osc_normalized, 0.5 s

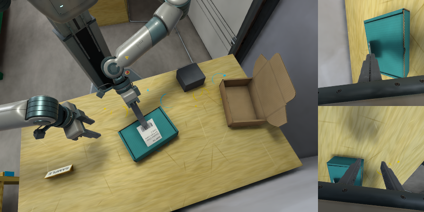R 517 -311 158, 5 17 -98, -97 26 0, 60. L 654 -150 163, 63 -15 -77, -75 18 -64, 0. Base. Camera 883 -245 836, -32 26 -91, 72 70 -5

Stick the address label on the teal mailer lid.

[0.000, 0.000, 0.000, 0.000, 0.000, 0.000, 0.07, -0.135, 0.031, -0.285, 0.000, 0.000, 0.000, 1.00, 0.000, 0.000, 0.000]
